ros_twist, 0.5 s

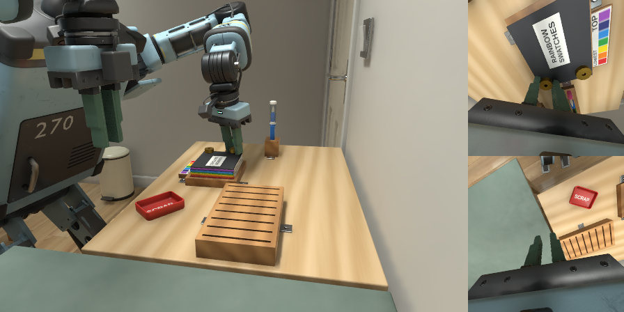R 414 -197 199, 0 1 -100, -2 100 1, 17. L 428 202 63, 7 18 -98, -93 37 0, 24. Base. Camera 755 -526 320, -39 86 -33, 91 40 -2

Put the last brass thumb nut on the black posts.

right_twist: {linear: {x: 0.000, y: 0.000, z: 0.000}, angular: {x: 0.00, y: 0.00, z: 0.00}}
right_gripper: {position: 0.017}
left_twist: {linear: {x: -0.008, y: 0.001, z: -0.002}, angular: {x: 0.00, y: 0.00, z: 0.00}}
left_gripper: {position: 0.011}
cmd_vel: {linear: {x: 0.000, y: 0.000}, angular: {z: 0.000}}
